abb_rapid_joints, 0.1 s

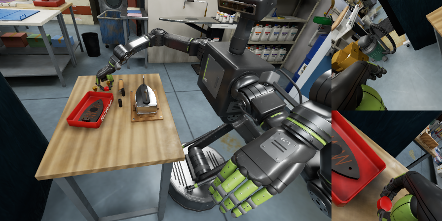R joints 91 47 -95 91 -118 61 -126, 602 -232 882, 0 0 -100, 100 -1 0, 21, tips 15 30 124, 24 65 125, 6 66 125, -10 41 58, -21 40 52. L joints -25 77 85 120 87 -115 27, 270 479 1099, 1 0 -100, -97 -26 -1, 96, tips 15 12 123, 21 -106 124, 4 -106 125, -13 -107 122, -28 -104 102. Torso joints 336. Base. Camera 462 596 1406, -20 -73 -65, -98 20 6
T_ROB_R: MoveAbsJ [91.3,46.5,-94.9,90.7,-118.1,61.0,-126.5], vmax, fine, tool0;
T_ROB_R: g_MoveTo 20.9;
T_ROB_R: Set_thumb [15.1,29.6,123.6];
T_ROB_R: Set_index [24.0,64.7,125.0];
T_ROB_R: Set_middle [6.3,66.2,124.5];
T_ROB_R: Set_ring [-9.5,41.0,57.5];
T_ROB_R: Set_little [-21.4,40.4,51.7];
T_ROB_L: MoveAbsJ [-25.0,77.0,84.6,120.0,86.6,-114.9,26.7], vmax, fine, tool0;
T_ROB_L: g_MoveTo 96.0;
T_ROB_L: Set_thumb [15.0,12.0,123.1];
T_ROB_L: Set_index [21.1,-105.7,124.2];
T_ROB_L: Set_middle [4.0,-106.2,125.3];
T_ROB_L: Set_ring [-12.6,-106.9,121.5];
T_ROB_L: Set_little [-28.2,-104.4,102.2];
Set_torso [336.4];
Set_base [0.0,0.0,0.0];

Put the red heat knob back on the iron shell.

T_ROB_R: MoveAbsJ [91.6,46.5,-94.8,90.7,-117.8,61.4,-126.7], vmax, fine, tool0;
T_ROB_R: g_MoveTo 5.9;
T_ROB_R: Set_thumb [17.0,46.9,118.2];
T_ROB_R: Set_index [21.8,54.5,122.0];
T_ROB_R: Set_middle [6.0,56.8,120.9];
T_ROB_R: Set_ring [-10.5,41.9,56.7];
T_ROB_R: Set_little [-21.1,40.4,51.6];
